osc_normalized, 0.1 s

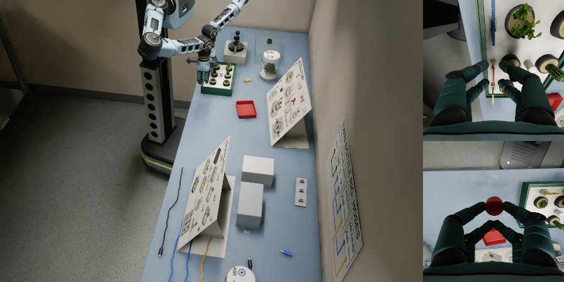R 321 -239 180, 0 0 -100, -25 97 1, 24, tips 19 -18 130, 19 22 131, -19 5 130, -19 -6 130. L 250 -11 92, 4 -13 -99, 97 26 1, 16, tips 19 16 131, 19 -15 131, -19 -15 131, -19 16 131. Base. Camera 990 -1766 1425, -26 65 -71, 92 39 2

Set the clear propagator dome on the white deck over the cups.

[0.000, 0.000, 0.000, 0.000, 0.000, 0.000, 0.84, 0.000, 0.000, 0.000, 0.000, 0.000, 0.000, 0.000, 0.000, 0.000, 0.000, 0.000, 0.000, -0.005, 0.000, 0.128, 0.000, 0.000, 0.000, 0.66, 0.000, 0.000, 0.000, 0.000, 0.000, 0.000, 0.000, 0.000, 0.000, 0.000, 0.000, 0.000, 0.000, 0.000, 0.000]
